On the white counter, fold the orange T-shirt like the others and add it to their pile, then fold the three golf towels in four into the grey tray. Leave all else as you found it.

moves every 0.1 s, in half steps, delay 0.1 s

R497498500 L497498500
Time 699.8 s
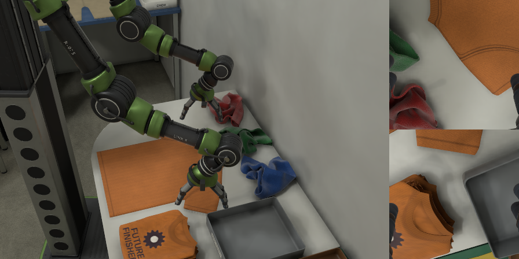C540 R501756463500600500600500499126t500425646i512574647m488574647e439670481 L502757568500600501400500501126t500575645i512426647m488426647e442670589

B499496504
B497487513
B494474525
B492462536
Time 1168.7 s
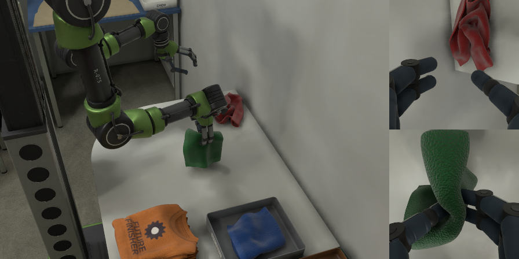C540 R503750528500600500536500407006t500489643i512512644m488512645e438681465 L490731617574567503433574496039t500528646i512473647m488472647e393681561

R533482447500502500500
R535482441500504500500
R535484441
R526490457
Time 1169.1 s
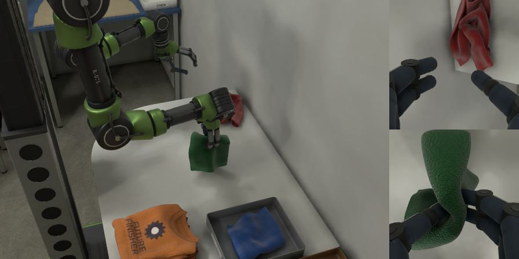C540 R508747521500600500536500407006t500489643i512512644m488512645e438681464 L490731617574567503433574496039t500528646i512473647m488472647e393681561

R514494475
hold
hold
hold
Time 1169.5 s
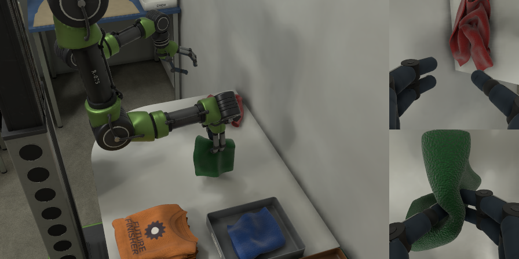C540 R512745514500600500534500406006t500489643i512512644m488512645e439680463 L490731617574567503433574496039t500528646i512473647m488472647e393681561

hold
hold
hold
R513496477
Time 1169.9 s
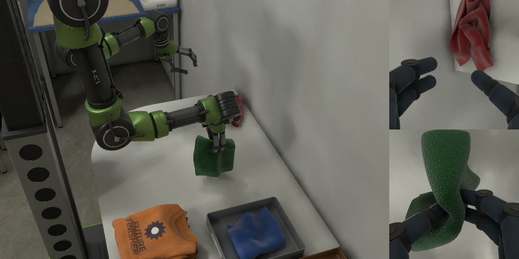C540 R512745514500600500534500406006t500489642i512512644m488512645e439680464 L490731617574567503433574496039t500528646i512473647m488472647e393681561

R527492455500502500500
R539490436
R539490429500504500500
R540492428
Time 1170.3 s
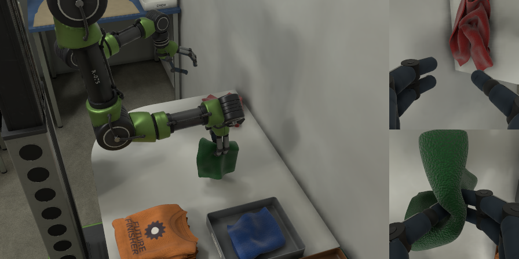C540 R515745509500600500534500406006t500489642i512512644m488512645e440680463 L490731617574567503433574496039t500528646i512473647m488472647e393681561

R539492426
R538494428500502500500
R535494428
R532496432500502500500
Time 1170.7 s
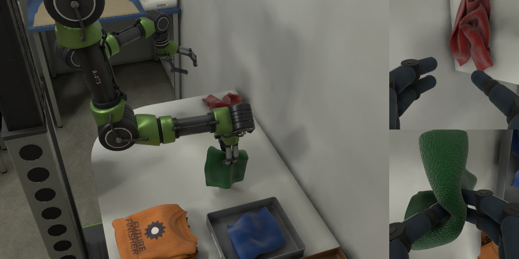C540 R522743497500600500533500405006t500489642i512512644m488512645e443680463 L490731617574567503433574496039t500528646i512473647m488472647e393681561

R530498432
R531498433498502499500
R531498430
R531500430
